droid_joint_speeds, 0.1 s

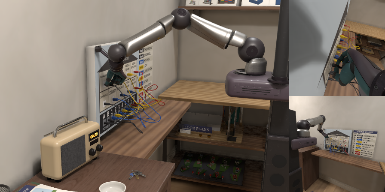R joints -5 68 43 62 95 -86 -19, 699 141 289, 45 -4 -89, -8 -100 0, 0, tips 17 34 106, 19 55 108, 7 45 62, -10 43 55, -22 42 50. Torso joints 864. Base. Camera 33 1565 624, 31 -92 -24, -95 -32 1

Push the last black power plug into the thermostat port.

[0.00, -0.02, 0.01, 0.00, 0.01, -0.01, -0.02, 1.00, 0.000, 0.000, 0.000, 0.000, 0.000, 0.000, 0.000, 0.000, 0.000, 0.000, 0.000, 0.000, 0.000, 0.000, 0.000, 0.000, 0.000, 0.000, 0.00]
